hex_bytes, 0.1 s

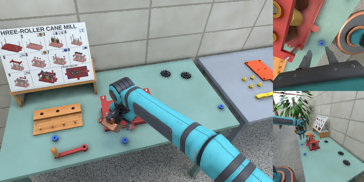R -32 749 510, 0 100 1, 83 0 -55, 46. Camera 869, 3 72 69, 100 -4 0

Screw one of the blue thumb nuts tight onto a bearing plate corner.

7E581A8CB7FF7FF7B0956
